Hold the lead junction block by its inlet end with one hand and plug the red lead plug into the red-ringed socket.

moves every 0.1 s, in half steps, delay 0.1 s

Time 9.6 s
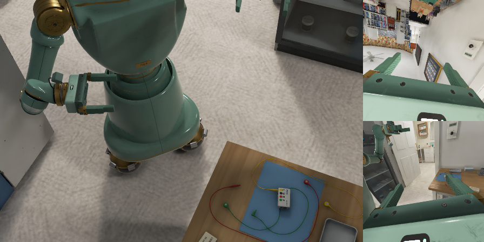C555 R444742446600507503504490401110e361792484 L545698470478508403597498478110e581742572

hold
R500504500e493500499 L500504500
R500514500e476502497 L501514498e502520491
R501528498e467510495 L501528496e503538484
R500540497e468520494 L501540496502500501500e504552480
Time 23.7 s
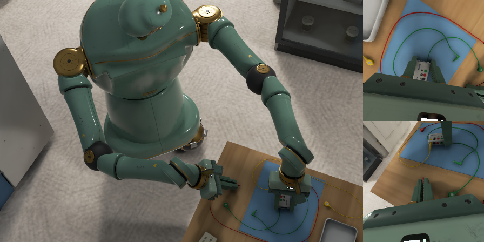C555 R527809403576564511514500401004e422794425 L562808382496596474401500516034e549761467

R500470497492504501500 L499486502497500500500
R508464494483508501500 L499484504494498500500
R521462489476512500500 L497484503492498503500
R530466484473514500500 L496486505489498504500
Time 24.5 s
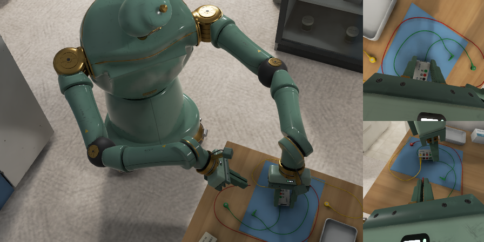C555 R536799397574563478498469405004e429786425 L561804383494593464401499513034e562763475

R539502486474514499500e533482511 L495488506488498505500
R538502490482510500500e532472509 L496486505489498504500
R531500495489506501500e527476508 L497488503493498502500
R523500499494502500500e520484507 L497490503496498502500
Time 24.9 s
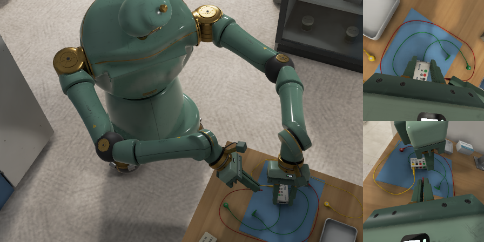C555 R545799394571558461490453412004e436781427 L560802384492589456401497512034e566764479

hold
R502496501
hold
hold
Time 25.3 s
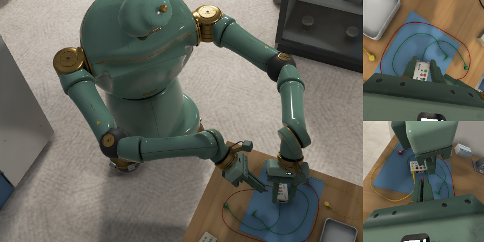C555 R546799394571558461490453412004e437780428 L560801384492589455401496511034e567764480

R507502501
R516506500e515492508
R516504500e515486508
R513500501e512486505
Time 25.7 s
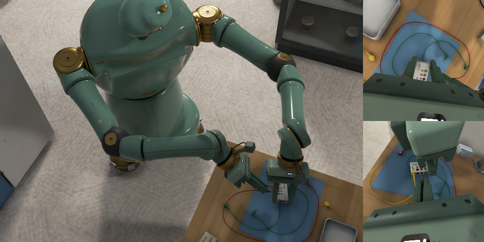C555 R549801393571558461490453412004e439779429 L560801384492589455401496512034e567764480

R510498501e510488504
R508500499e509490502
R504498501
hold
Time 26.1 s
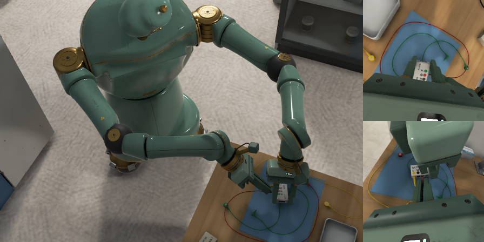C555 R551801393571558461490453412004e441777429 L560801384492589455401496512034e567764480

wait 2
R502498501
hold
R504498501
R504498501
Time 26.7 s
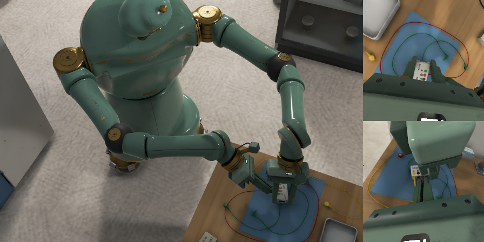C555 R551801393571558461490453412004e442777430 L560801384492589455401496511034e567764480

R507498501
R510498501
hold
R504498501
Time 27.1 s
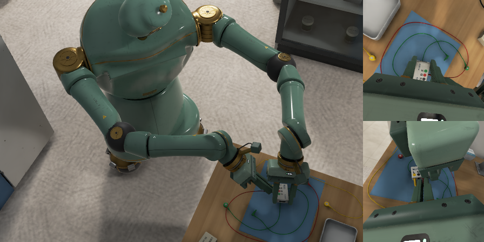C555 R552801393571558461490453412004e443776431 L560801384492589455401497512034e567764480

hold
hold
R504498501
R507498501
R509498502e509488505
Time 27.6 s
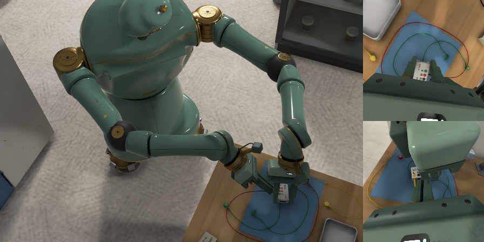C555 R553801393571559461490453412004e444776431 L561801384492589455401497512034e567764480

R510498501e509486505
R510498501
R510500501
L490496502500500503500
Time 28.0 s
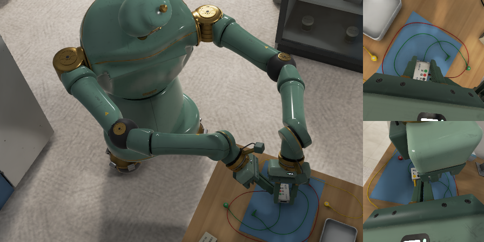C555 R554801393571559461490453412004e445774432 L561801384492589455401498512034e567764480

hold
hold
hold
R500498503
R496498502
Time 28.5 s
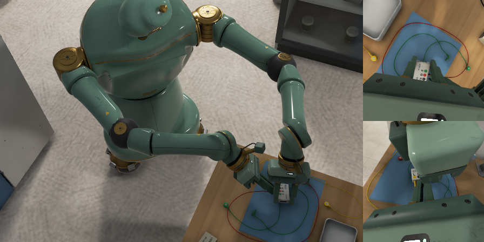C555 R554801393571559460490453412004e445774432 L561801384492589455401497512034e567764480

R493498502 L493498502
R493498502
hold
hold
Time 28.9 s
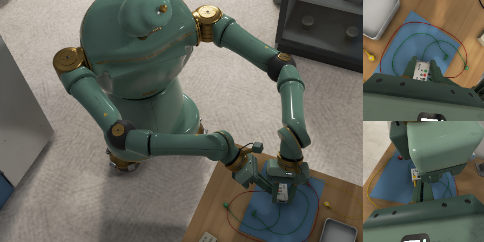C555 R553801393571558461490453412004e444774431 L560801384491589455401496512034e567764480

hold
R497498503500500500510
R497498503500500500508
hold
hold
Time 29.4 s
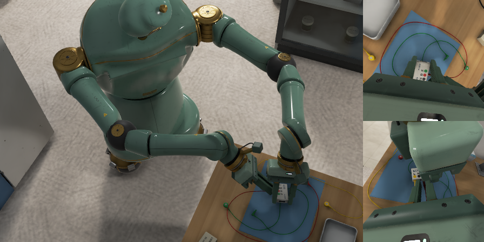C555 R553801393571558461490453412012e443775431 L560801384492589455401496512034e567764480

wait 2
R497492503
R495484509
R491474516500502500500
R483468522504504498500 L500498500501500498500
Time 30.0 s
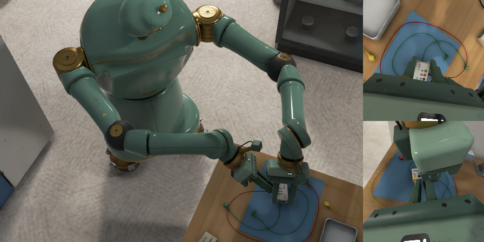C555 R552798395571558460490453412012e442773430 L560801384492589455401496512034e567764480

R468468530508508497500 L501504498507502498500
R453472536514514493500 L503512497514504496500
R440474541519520490500 L505518497519504493500
R433476543524522491500e443474471 L507520495522504493500
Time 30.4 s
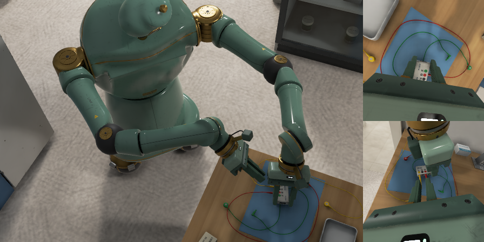C555 R543793402570559459479462410012e433771424 L561804383493593464401498514034e561763475

R432480544524522491500e445470475 L507520495519504493500
R435482541522522493500 L504516498514504493500
R450488533518516495500 L502512501
R469492523511510496500e478488492 L502508501
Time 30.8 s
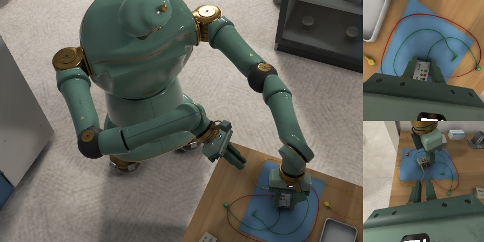C555 R530789410567561458464477409012e423767420 L562807382496596474401500516034e550761468

R485496511507506498500e490488496 L500504500
R495496503
L499498502500500500500
hold
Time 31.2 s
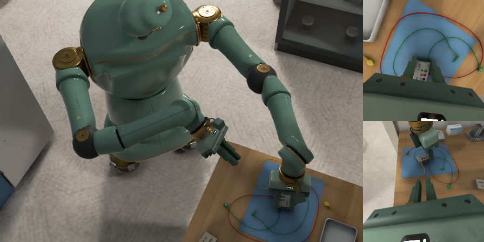C555 R528789411567561458461481410012e421765420 L562808382496596474401500516034e550762468

R500498503500500500528 L499498502500500500518
R500498503
hold
hold
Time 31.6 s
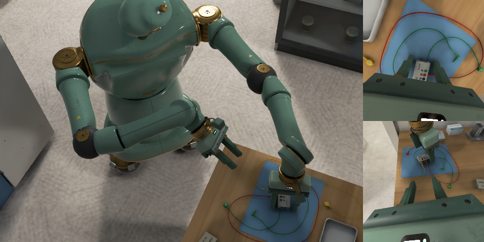C555 R528789411567561458461481410040e421765420 L562808382496596474401500516052e550762468

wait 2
L500490503
L500480506
L499464510
L498450514
L496434523
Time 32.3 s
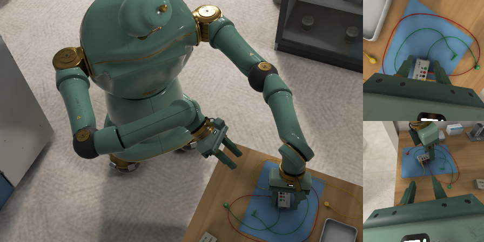C555 R528789411567561458461481410040e421765420 L562803384496596474401500516052e553758469

L494426532
L494424534
L494426534
L493442529
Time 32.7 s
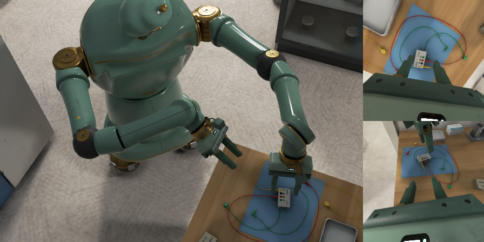C555 R528789411567561458461481410040e421766420 L561788390496596473401500515052e559750475

L496462520
L496482510
hold
hold
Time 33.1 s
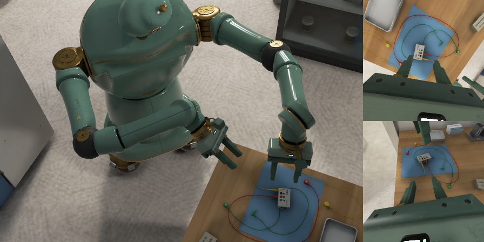C555 R528789411567561458461481410040e421766420 L560781393496596474401500515052e561748477

hold
hold
hold
hold
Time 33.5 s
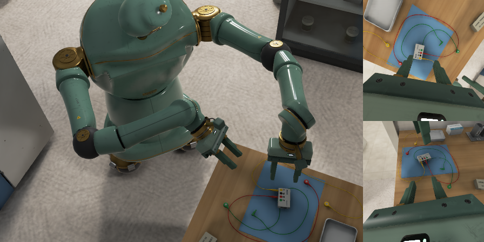C555 R528789411567561458461481410040e421765420 L560782393496596474401500515052e561748477

hold
hold
hold
hold
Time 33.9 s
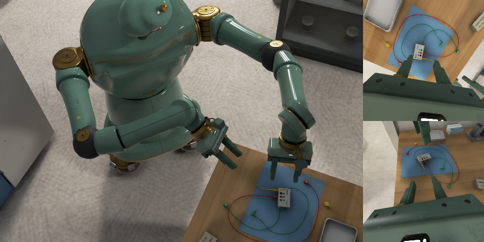C555 R528789411567561458461481410040e421765420 L560782393496596474401500515052e561748477

done
